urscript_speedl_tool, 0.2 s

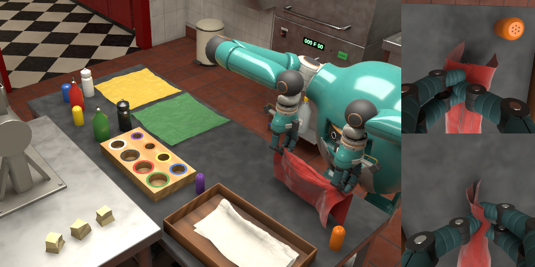R 242 777 1013, 0 100 1, 78 -1 63, 0, tips 0 6 141, 12 17 144, -12 16 145. L 374 769 846, -1 100 0, -78 -1 -62, 0, tips 0 -7 140, 12 -11 144, -12 -7 145. Base. Camera 902, 0 57 82, 100 0 0

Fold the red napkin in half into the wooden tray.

speedl(in_tool([0.000, -0.019, -0.081, 0.00, 0.00, 0.00]), a=5) # right
rq_move(255) # right
set_thumb([0.000, 0.000, 0.000]) # right
set_index([0.000, 0.000, 0.000]) # right
set_middle([0.000, 0.000, 0.000]) # right
speedl(in_tool([-0.003, 0.014, -0.087, 0.00, 0.00, 0.00]), a=5) # left
rq_move(255) # left
set_thumb([0.000, 0.000, 0.000]) # left
set_index([0.000, 0.000, 0.000]) # left
set_middle([0.000, 0.000, 0.000]) # left
set_base([0.000, 0.000, 0.00])
